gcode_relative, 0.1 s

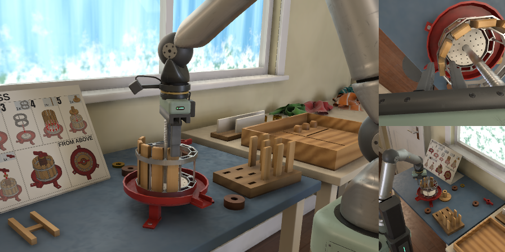R 195 -413 171, 0 0 -100, -51 -86 0, 26. Base. Camera 787 207 434, -70 -67 -23, -70 71 3

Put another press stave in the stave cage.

G91 G1 X-2.6 Y0.8 Z9.7 A0.0 B0.0 C0.7 S26.0
